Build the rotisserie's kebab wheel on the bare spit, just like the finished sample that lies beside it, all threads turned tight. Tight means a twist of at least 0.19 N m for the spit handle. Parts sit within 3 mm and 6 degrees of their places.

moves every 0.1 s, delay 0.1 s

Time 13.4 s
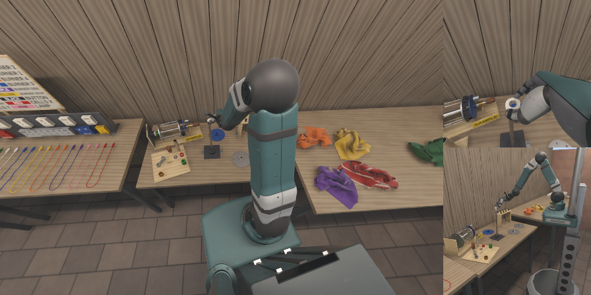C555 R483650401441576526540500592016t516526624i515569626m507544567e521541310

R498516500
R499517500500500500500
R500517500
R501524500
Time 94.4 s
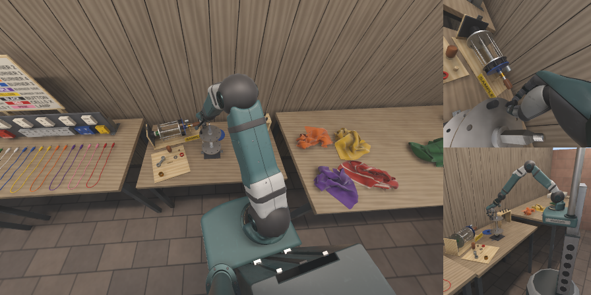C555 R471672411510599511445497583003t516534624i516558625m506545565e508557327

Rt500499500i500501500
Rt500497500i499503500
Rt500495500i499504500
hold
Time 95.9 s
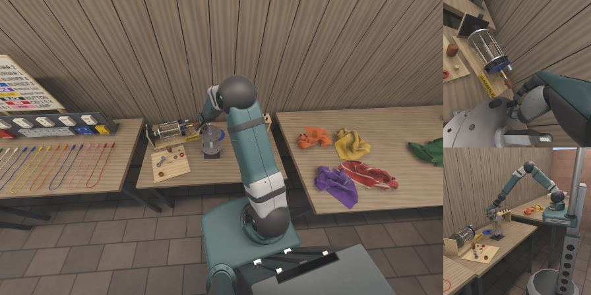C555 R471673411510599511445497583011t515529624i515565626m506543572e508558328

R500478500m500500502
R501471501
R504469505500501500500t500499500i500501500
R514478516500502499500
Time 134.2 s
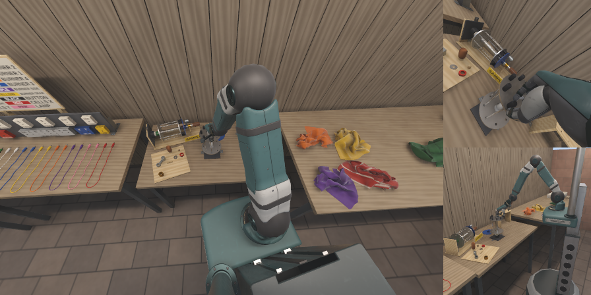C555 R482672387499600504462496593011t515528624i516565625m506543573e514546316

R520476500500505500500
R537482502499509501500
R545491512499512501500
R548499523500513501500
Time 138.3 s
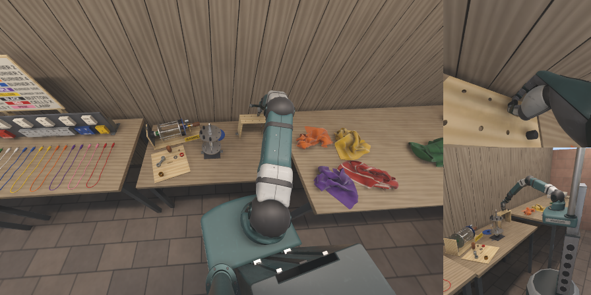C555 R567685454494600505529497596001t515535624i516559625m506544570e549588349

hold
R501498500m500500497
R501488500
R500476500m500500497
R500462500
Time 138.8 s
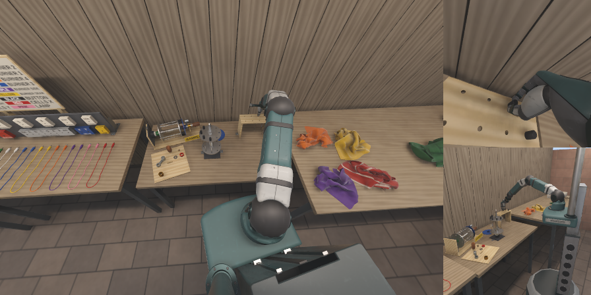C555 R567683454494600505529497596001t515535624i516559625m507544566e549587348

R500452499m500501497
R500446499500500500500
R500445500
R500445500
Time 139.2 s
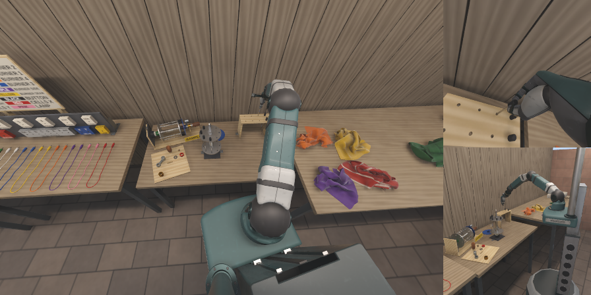C555 R567664454495600505529496596002t515535624i516559625m507545563e548576344

R497447498
R484456491500498500500
R470467484500496500500
R460477478500494500500
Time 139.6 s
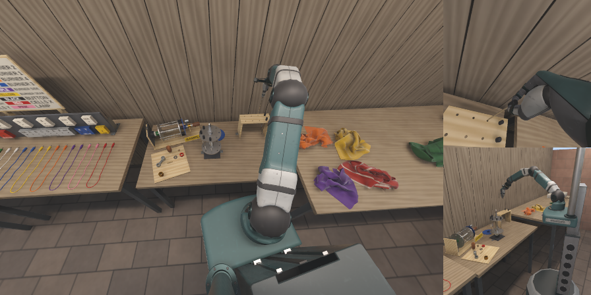C555 R564641452494600505528496596002t515535624i516559625m507545562e545565337

R454485475499493500500
R453488474499493500500
R452489474500493500500
R451489474499492500500
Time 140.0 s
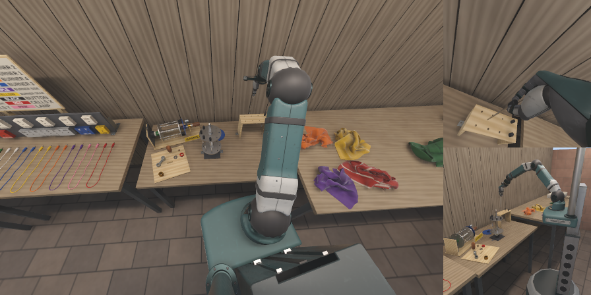C555 R545633442494600505518496598002t515535624i516559625m507545562e538553327

R451488474499492500500
R451489475499492500500
R450489474500491500500
R450491474500491500500
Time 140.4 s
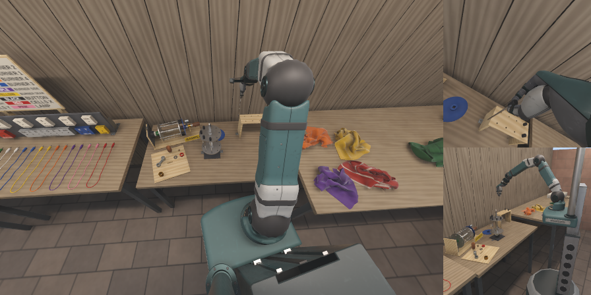C555 R525628430494600504506496600002t515535624i516559625m507545562e532544317

R450493474499491500500
R450497473499491500500
R452501474500491500500
R460504478500492500500
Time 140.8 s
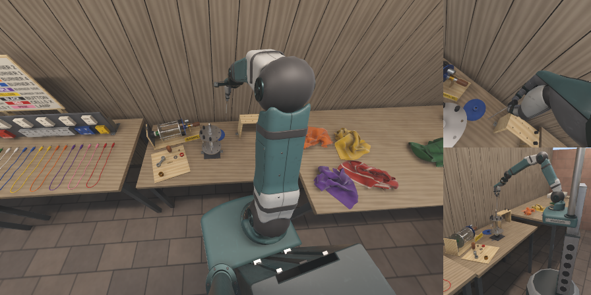C555 R504625419493600504492496600002t515535624i516559625m507545562e526539308

R469505483499494500500
R482504491
R493501497500499501500
hold
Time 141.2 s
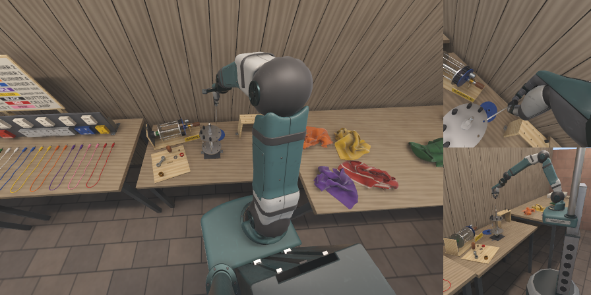C555 R491627412493600503483496598002t515535624i516559625m507545562e524538305

hold
R499507501499500500500
R499513502
R499515502499499499500
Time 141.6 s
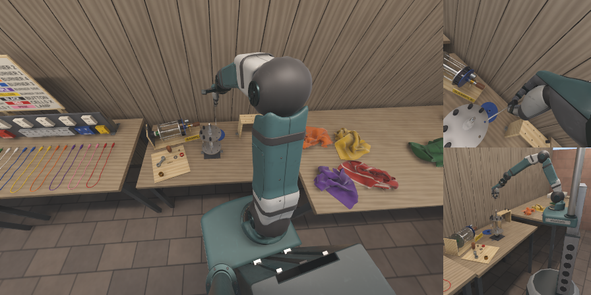C555 R491628411493600502483496598002t515535624i516559625m507545562e523538306

R499514501499499499500
R499513500
R500511500
hold
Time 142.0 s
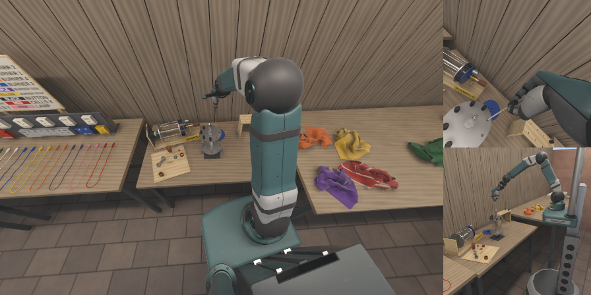C555 R490634412494600501482498598002t515535624i516559625m507545562e522540309

hold
R500500500
hold
R500500500
hold
R500505500
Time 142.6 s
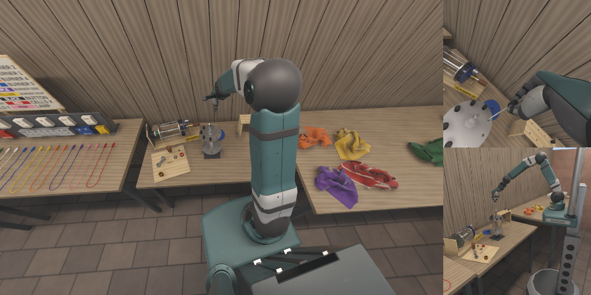C555 R490636412494600501482498598002t515535624i516559625m507545562e522541309

R501515500
R501526500
R501535500
R500541499
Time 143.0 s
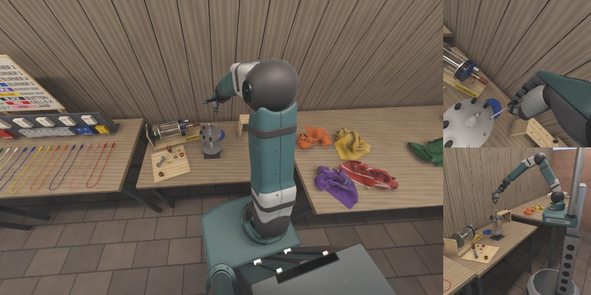C555 R490642412494600501482498598002t515535624i516559625m507545562e521542312

R500542500
R500536500
R500528499
R500518499
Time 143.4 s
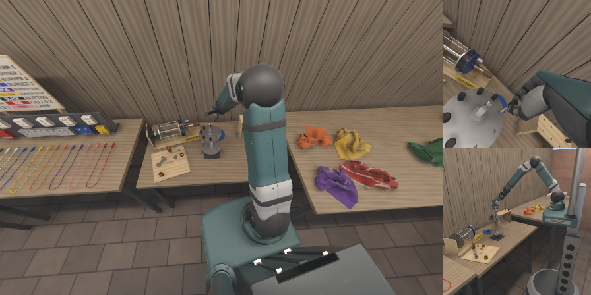C555 R490660412494600501482498598002t515535624i516559625m507545562e519548321

hold
hold
hold
R500500500
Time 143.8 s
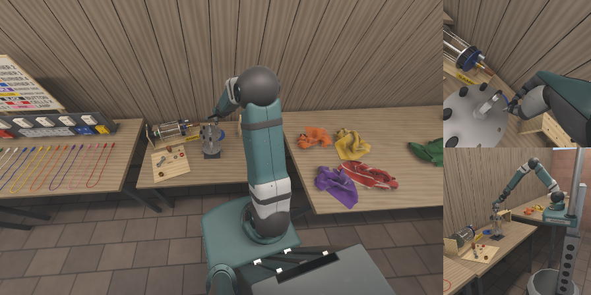C555 R490664412494600501482498598002t515535624i516559625m507545562e518550323

R500504501
R501510501
R501513501
R500514500t502513496
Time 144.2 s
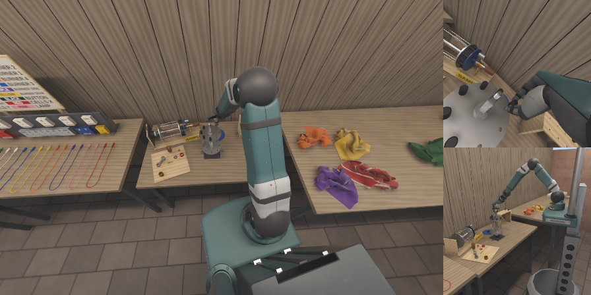C555 R491667412494600501482498598002t515535624i516559625m507545562e518551324

R500510500
hold
hold
hold
R500506499
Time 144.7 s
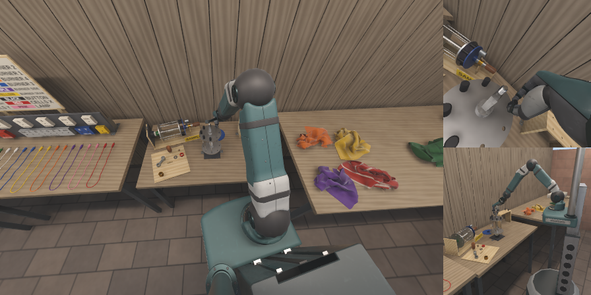C555 R490671412494600501482498598002t516536624i516559625m507545562e518553327

R500510499499500500500t501509497i501491497
R500507500t500503499i500497499
Rt500499500i500501500
Rt500497500i500503500
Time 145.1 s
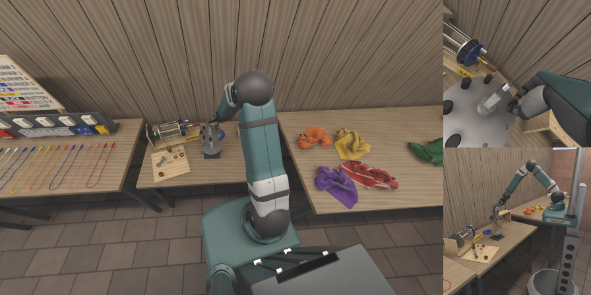C555 R490673412494600500482499598002t516535624i516559625m507545562e517555328

Rt500495500i500505500
hold
Rt500497500i500502500m500499503
Rt500498500m500500504
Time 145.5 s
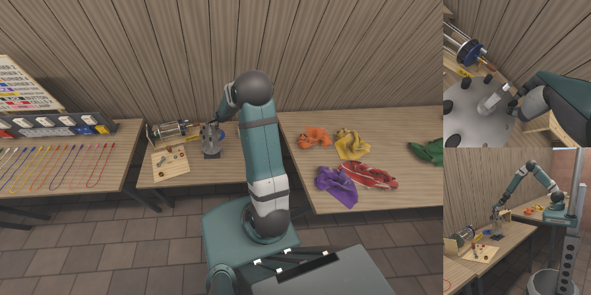C555 R490673412494600500482499598009t515531624i516564625m507545562e517555328

Rm500499508
Ri500501500m500499504
Ri499501500m500500502
Rm500499504
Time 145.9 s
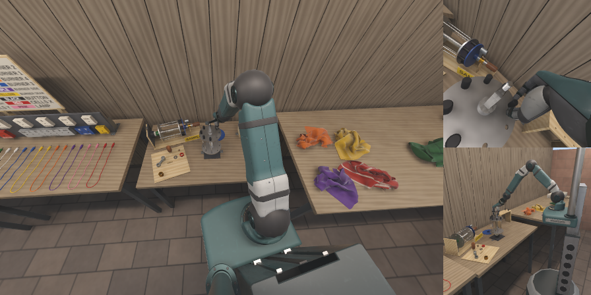C555 R490673412494600500482499598010t515529624i516565625m507544569e517555328

hold
R501498500
R501488500m499500502
R505479502500501500500t500498500i500501500m499501502
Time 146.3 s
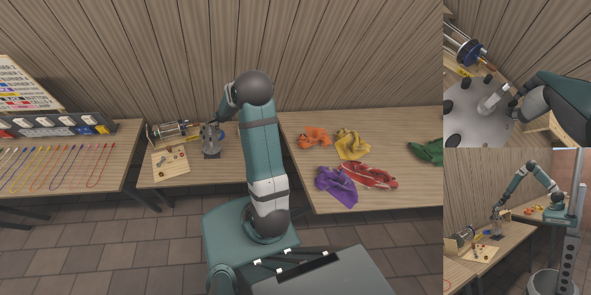C555 R491673412494600500482499598010t515529624i515566625m507543573e517555328

R519480506500504500500
R534487511500507500500
R545496515500509500500
R550502517500510500500
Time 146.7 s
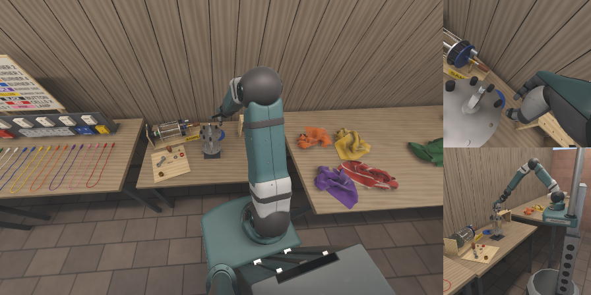C555 R498665414494600501488498599013t515527624i515567625m506544574e521551325

R551505517500510500500
R552506518501510500500
R552506518501510500500
R552506518500510500500
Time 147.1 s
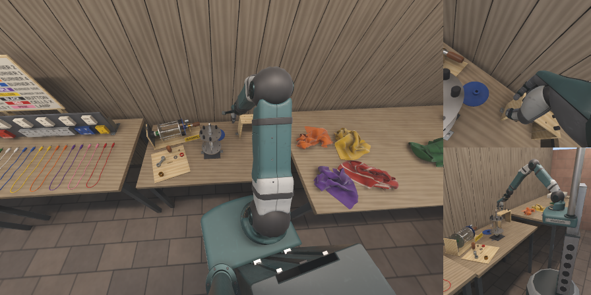C555 R520667422494600502503498600013t515527624i515567625m506544574e529554329

R552506519500509500500
R552506519501509500500
R552506518501509500500
R552506517501508499500
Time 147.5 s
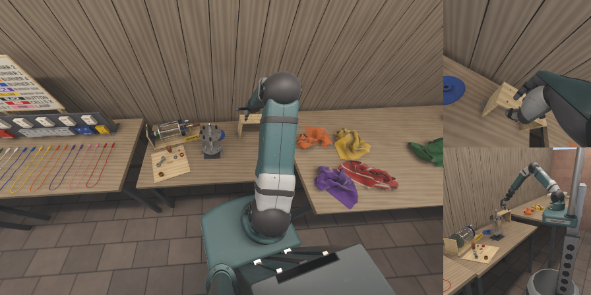C555 R542670430494600503518498598013t515527624i515567625m506544574e538559334

R552507517500508499500
R551509517500508500500
R551512516501508500500
R548514513501507499500
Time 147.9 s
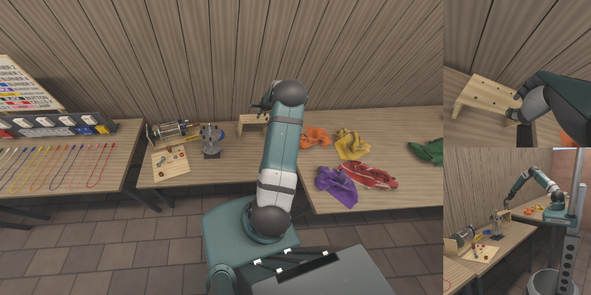C555 R564673438494600503530498595013t515527624i515567625m506544574e547568339

R535519509501505499500
R521523505
R510522502
R504516500501501500500
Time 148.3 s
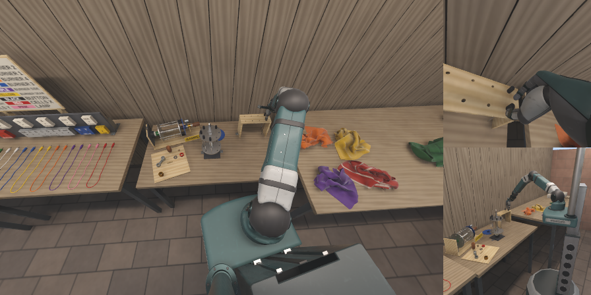C555 R579682443495600505537498593013t515527624i515567625m506544574e554578343

R501509499
R500502499500500500500
hold
R500500500
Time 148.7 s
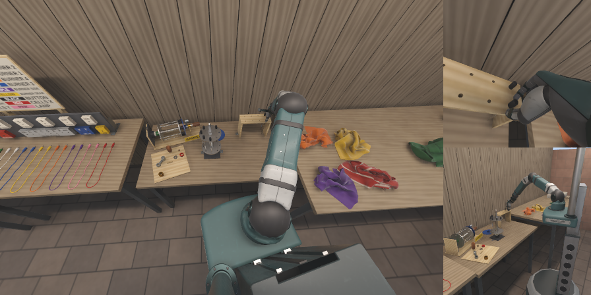C555 R580686443495600505537497593013t515527624i515567625m506544574e555581345

hold
R500498500
R500497500t500505500i500496500
hold
Ri500495500
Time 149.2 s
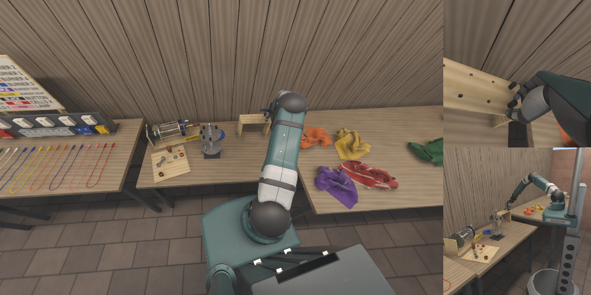C555 R580685443495600505537497593013t515527624i515567625m506544574e555581344

Rt500504500i500495500
Rt500504500i500495500
Ri501495500
Rt500499500i500499500
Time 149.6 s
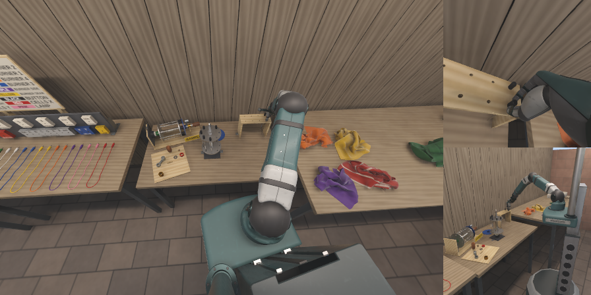C555 R580685443495600505537497593004t515533624i515560626m506544575e555581345

Rt500504498i501494498m500500499
Rt501510497i502490496m500500497
Rt501514496i502488496
Rt501513496m500500497
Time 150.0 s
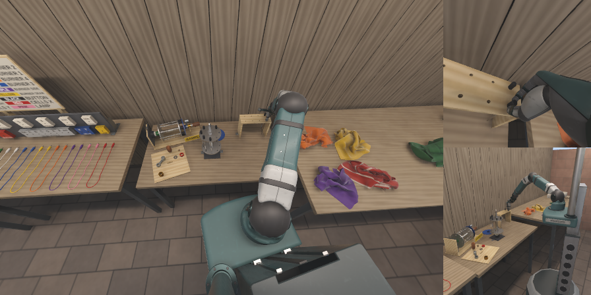C555 R580685443495600505537497593002t515534624i516558625m506544573e555581344

Rm500500497
Rm500500497
Ri502488496m500500497
hold
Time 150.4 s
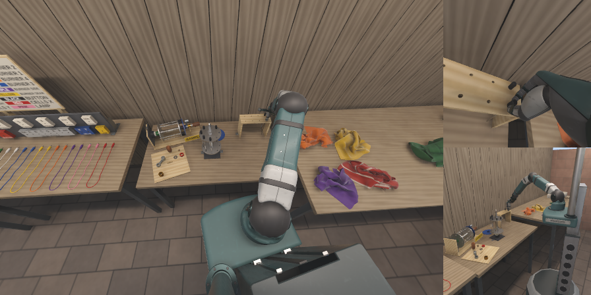C555 R580685443495600505537497593001t515535624i516558625m506544570e555581345

R500498500m500500497
R500489500
R500478500m500500497
R500465499
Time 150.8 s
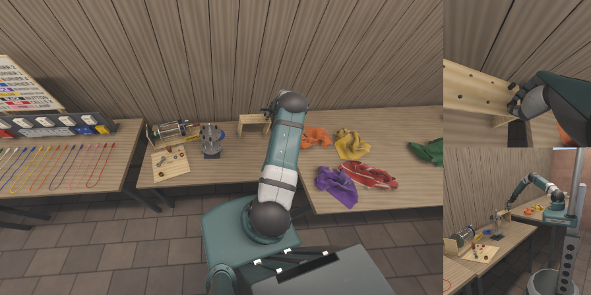C555 R580683443495600505537497593001t515535624i516558625m506544566e555579344

R500455500m500500497
R500449500
R500448500
R500448500
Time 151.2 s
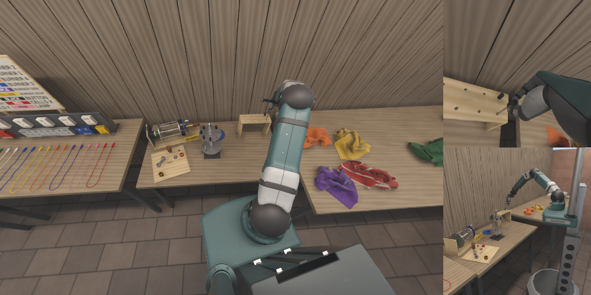C555 R580665443495600505537497593001t515535624i516558625m506544563e553569339

R498449499
R490454494500499500500
R479462488500497500500
R468473482499495500500t502511497m500501500
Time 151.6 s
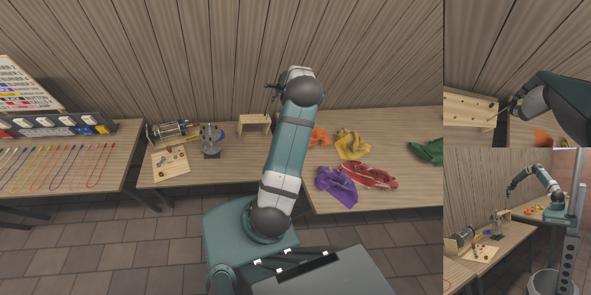C555 R578643441495600506537497593001t515535624i516558625m506544563e550559331

R460484478499494500500
R456489475500494500500
R455489474500493500500
R455489474499493500500
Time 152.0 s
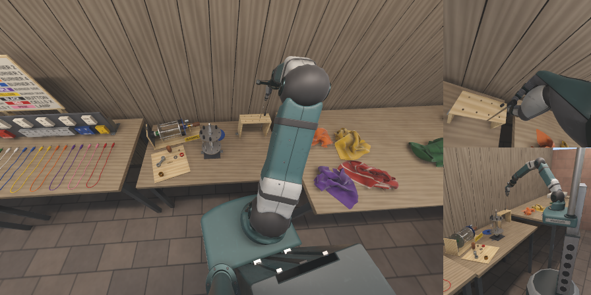C555 R562634432495600505529496596002t516535624i516558625m506545563e543548321

R454490475499493500500
R454490475500493500500
R454489475500492500500
R453489475499492500500
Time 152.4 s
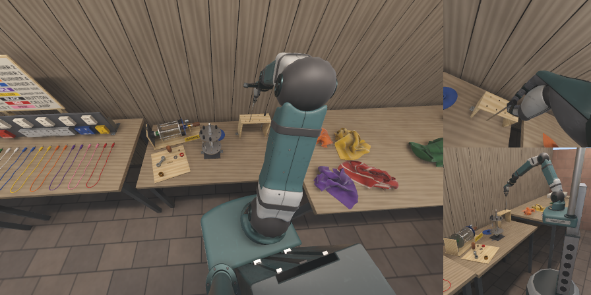C555 R543629421494600505518496598002t516535624i516558625m506545563e537540310

R453490475499491500500
R453491475499491500500
R452492474500491501500
R452495474500490501500
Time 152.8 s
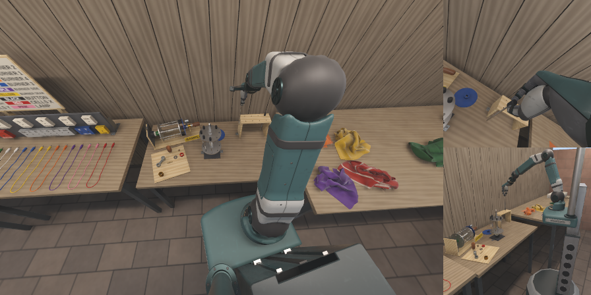C555 R524625409494600504505496600002t516535624i516558625m506545563e532535299

R452498475499489500500
R452502476499489500500
R454506477500490501500t502512496
R461508480500492501500
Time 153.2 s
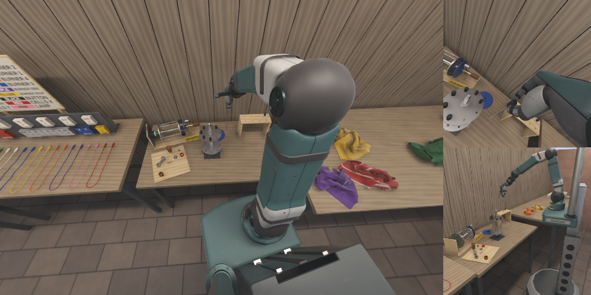C555 R504624398494600503490496599002t516535624i516558625m506545563e529533291

R470508485500493500500
R482505492
hold
hold
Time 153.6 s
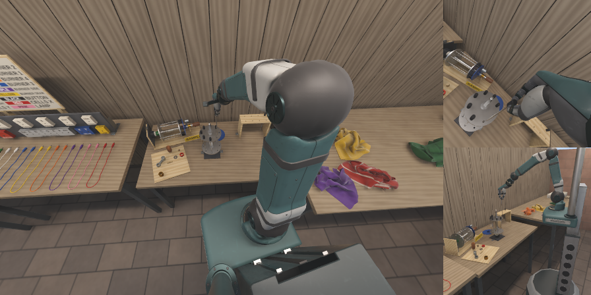C555 R492627392493600503480496598002t516535624i516558625m506545563e527533289

hold
R499500500500500500500
hold
R500503500
R500509500
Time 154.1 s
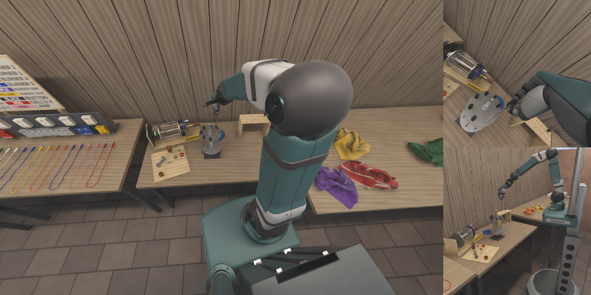C555 R492627392493600502480496598002t516535624i516558625m506545563e527533289

R500514501
R500515501501499500500
R501514501
R501512500
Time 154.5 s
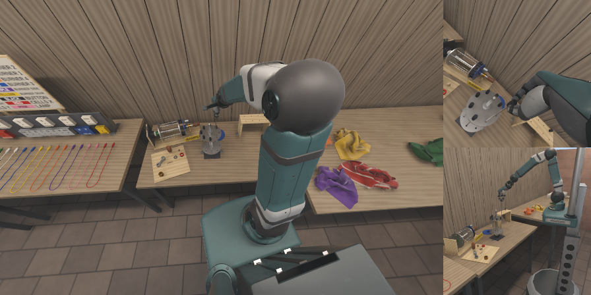C555 R492632392493600503479496598002t516535624i516558625m506545563e526533292

R500508500500500500500
R500504500
hold
hold
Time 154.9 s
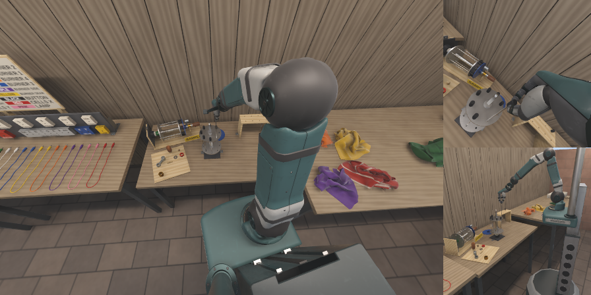C555 R492636392493600503479495598002t516535624i516558625m506545563e525534294

hold
R500509500
R501521500
R501532500
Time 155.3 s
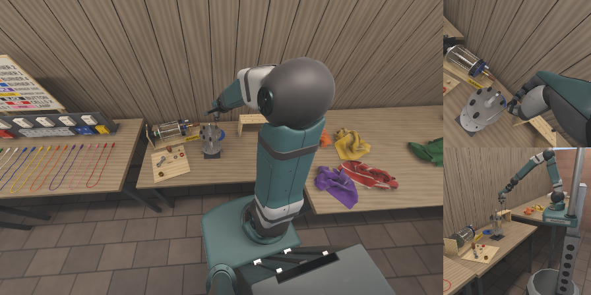C555 R492639392493600504479495598002t516535624i516558625m506545563e525534295

R500538500
R500541500
R500540500
R501533500
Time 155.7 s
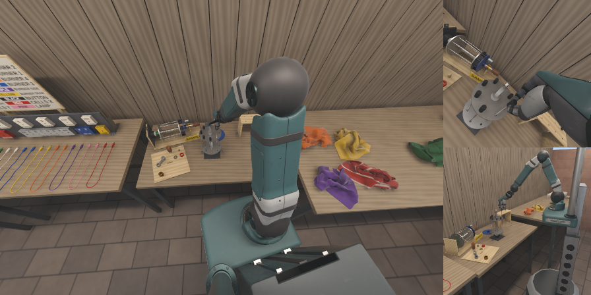C555 R492656392493600503479495598002t516535624i516558625m506545563e522538305

R501523500
R500512500
hold
hold
